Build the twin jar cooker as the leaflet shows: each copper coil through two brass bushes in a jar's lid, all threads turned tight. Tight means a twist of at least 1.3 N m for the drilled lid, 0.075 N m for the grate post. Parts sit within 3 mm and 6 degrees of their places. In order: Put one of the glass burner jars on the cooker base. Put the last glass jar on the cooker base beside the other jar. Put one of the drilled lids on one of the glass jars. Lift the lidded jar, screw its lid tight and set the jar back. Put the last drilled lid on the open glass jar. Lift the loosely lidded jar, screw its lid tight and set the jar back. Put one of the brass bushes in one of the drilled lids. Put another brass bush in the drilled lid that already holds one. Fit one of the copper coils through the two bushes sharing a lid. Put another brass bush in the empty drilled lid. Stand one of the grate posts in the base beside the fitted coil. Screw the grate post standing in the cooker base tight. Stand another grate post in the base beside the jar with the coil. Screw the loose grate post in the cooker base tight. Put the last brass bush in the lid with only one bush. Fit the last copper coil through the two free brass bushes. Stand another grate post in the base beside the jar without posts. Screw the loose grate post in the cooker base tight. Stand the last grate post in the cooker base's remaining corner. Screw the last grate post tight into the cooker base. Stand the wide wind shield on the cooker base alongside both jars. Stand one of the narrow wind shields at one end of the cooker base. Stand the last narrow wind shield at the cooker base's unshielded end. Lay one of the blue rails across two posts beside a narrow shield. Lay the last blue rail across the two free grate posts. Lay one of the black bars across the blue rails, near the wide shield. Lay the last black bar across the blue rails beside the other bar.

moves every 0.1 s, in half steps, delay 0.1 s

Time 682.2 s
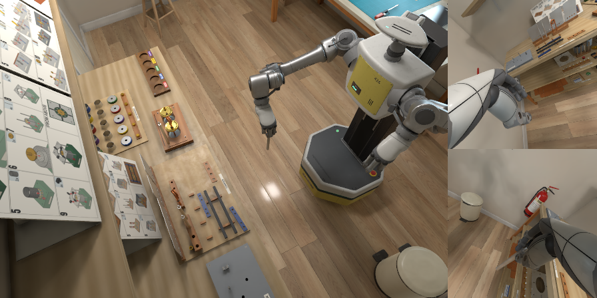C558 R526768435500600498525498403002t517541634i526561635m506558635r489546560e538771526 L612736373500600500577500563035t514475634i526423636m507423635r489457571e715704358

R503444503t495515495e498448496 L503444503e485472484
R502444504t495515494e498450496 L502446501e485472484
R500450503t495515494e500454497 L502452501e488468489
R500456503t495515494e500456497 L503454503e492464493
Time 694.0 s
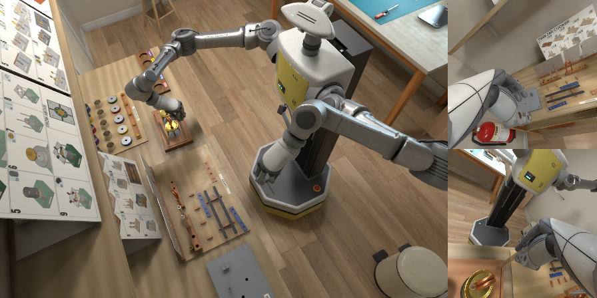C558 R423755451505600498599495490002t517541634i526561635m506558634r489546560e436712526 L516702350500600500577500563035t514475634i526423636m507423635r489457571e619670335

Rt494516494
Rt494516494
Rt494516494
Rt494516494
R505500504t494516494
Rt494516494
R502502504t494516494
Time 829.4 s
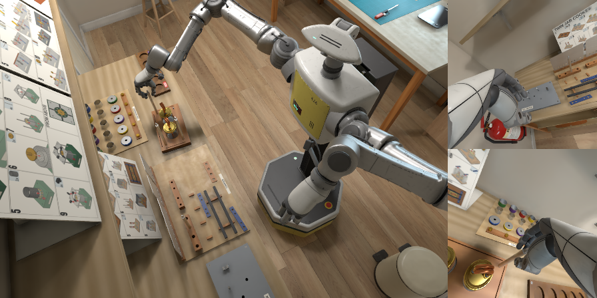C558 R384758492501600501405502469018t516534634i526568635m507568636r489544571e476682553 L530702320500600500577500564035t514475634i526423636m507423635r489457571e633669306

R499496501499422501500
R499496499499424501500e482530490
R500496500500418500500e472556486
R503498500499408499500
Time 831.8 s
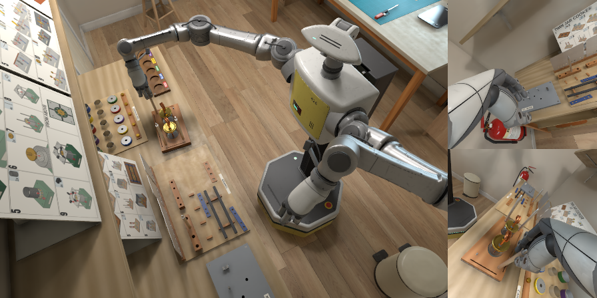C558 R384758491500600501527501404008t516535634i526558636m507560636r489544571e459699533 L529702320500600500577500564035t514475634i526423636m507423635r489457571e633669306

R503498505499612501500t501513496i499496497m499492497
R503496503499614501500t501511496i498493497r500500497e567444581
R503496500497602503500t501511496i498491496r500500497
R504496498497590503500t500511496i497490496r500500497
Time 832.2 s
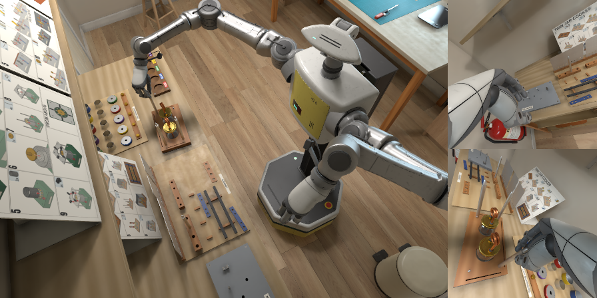C558 R383758492501600502454502411002t517539633i526560635m506554634r489544568e472689550 L530702320500600500577500564035t514475634i526423636m507423635r489457571e633670305

R504496498499584504500t500511496r500500497
R505496497500582503500t500511497r500501497
R504494496500582503500t500512497r500501497e504488501
R503496497499588501500t500512497r500501497
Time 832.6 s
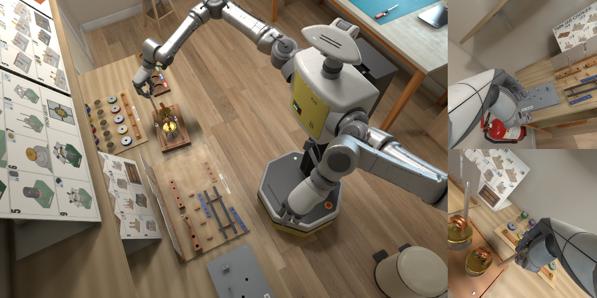C558 R384758492501600501416502446002t517539633i525560635m506554634r489544564e476686554 L529702320500600500577500564035t514475634i526423636m507423635r489457571e633670305

R503496497500600503500t500512496
R503496497500610503500t500512496r500501498e462502456
R501496496502614504500t499511496
R500496497503616503500t499511496r500501499
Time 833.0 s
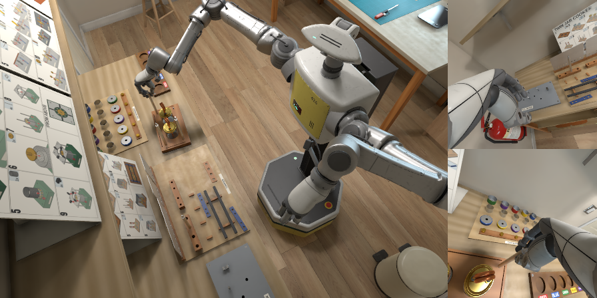C558 R384758492501600499402501522002t517539634i525560635m506554634r489546561e470686547 L530702320500600500577500564035t514475634i526423636m507423635r489457571e633670305

R500496497503616500500t499512496m500497499
R500494497503616500500t499512496e438506398
R500494497503616500500t499512496
R500494497503594500500t499512496
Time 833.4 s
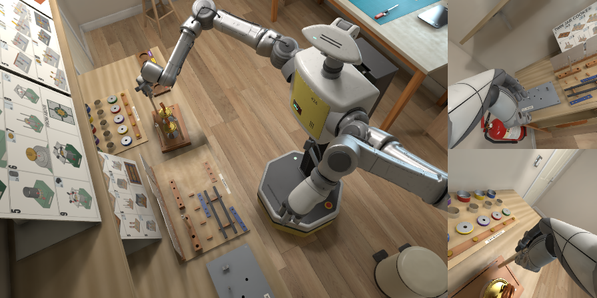C558 R384758492500600498449501586002t517538634i525559635m506554634r489546560e459687530 L530702320500600500577500564035t514475634i526423636m507423635r489457571e633670305

R500494497504552498500t499513496i499491497
R500494497503518500500t499513496
Rt499513496m500496498
Rt498513496i497490497
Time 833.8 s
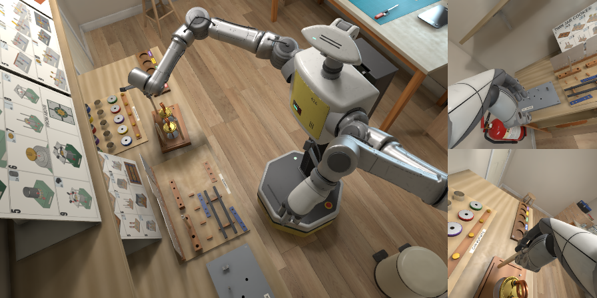C558 R384758492500600500480500598002t517539634i527559635m506554635r489546560e456689524 L529702320500600500577500564035t514475634i526423636m507423635r489457571e633670305

R499496499500498500500t499507498i498495498m500498499
R499496499500496500500t500501500i500499500m500499500
R499496499500476500500t500499500i500501500m500501500
R499496499500438500500
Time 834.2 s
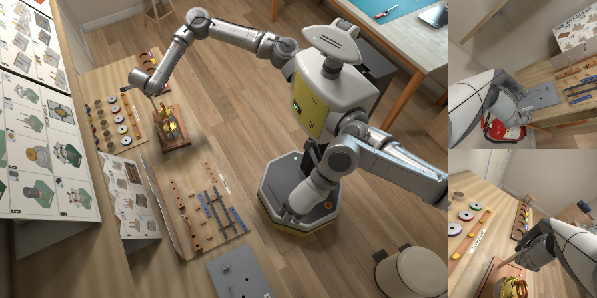C558 R384758492500600500480500598003t517538634i526560636m506555635r489546560e456689524 L530702320500600500577500564035t514475634i526423636m507423635r489457571e633670305

R499496501500408500500t500499499i500501499m500501499e536488571
R499496501499396501500t500499500m500502500
R499496499499394501500t499496500i500504499m500506500
R500496497499394501500t499494500i500506500m500512500r500498505e551492575
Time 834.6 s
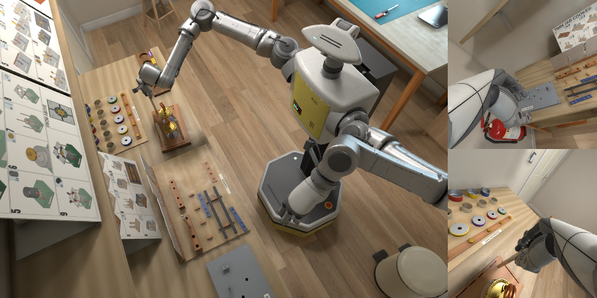C558 R384758492501600500425500567007t516536634i527562635m506556634r489546560e465687540 L530702320500600500577500564035t514475634i526423636m507423635r489457571e633669306

R501496499497392500500i499505500m500514500r500497507
R503496500497394500500t500498500r500498508
R503496503497398500500t500501500m501502501r500500506
R502496504497404503500t500502501m501498501r500500504
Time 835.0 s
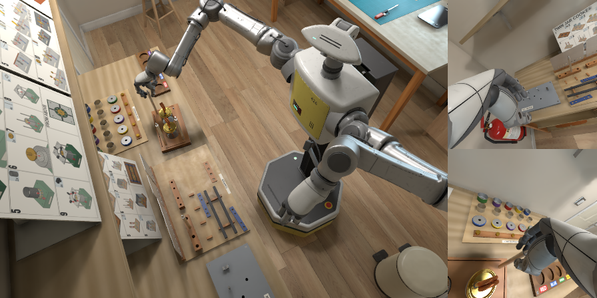C558 R384758491501600501400501507021t515531634i526567635m506570634r489543567e472686550 L529702320500600500577500564035t514475634i526423636m507423635r489457571e633670305

R502496504497408503500t500502500e512490511
R500498503497416500500m500498500
R499496501497420500500
R499496499500420500500e476534484
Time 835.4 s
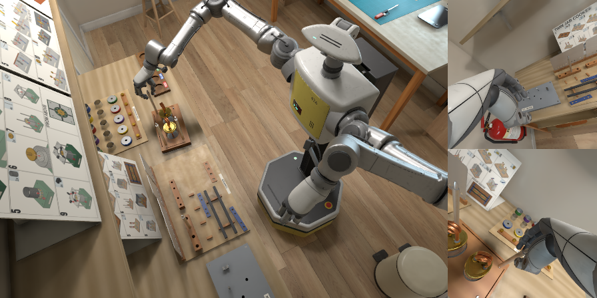C558 R384758492501600501420501440018t516533634i526567635m507568635r489543571e475685553 L530702320500600500577500564035t514475634i526423636m507423635r489457571e633669306

R501494499500412500500
R503498500499402499500
R501496499499396499500
R503498497499394499500
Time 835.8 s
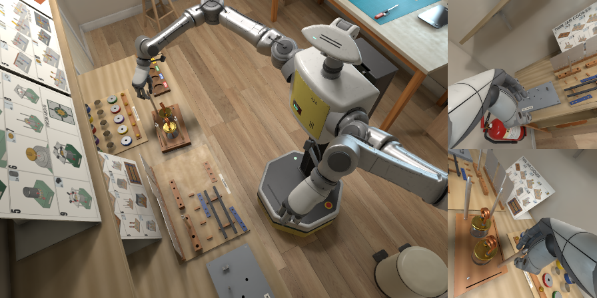C558 R384758492499600501471501404018t516533634i526567635m507568635r489543571e467694545 L530702320500600500577500564035t514475634i526423636m507423635r489457571e633669306

R503498497500394497500
R504498498500406497500
R505498497500444497500
hold
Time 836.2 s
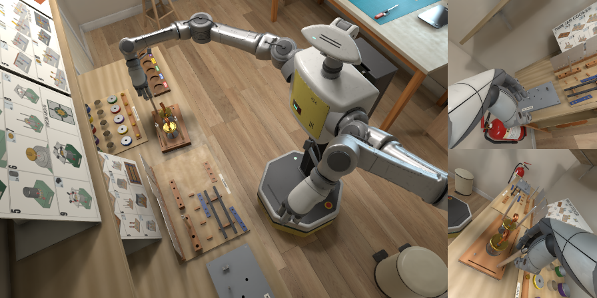C558 R383758492499600499538499407018t516533634i526567635m507568635r489543571e455702526 L529702320500600500577500564035t514475634i526423636m507423635r489457571e633669306

hold
hold
hold
R503500500501502499500m500499500
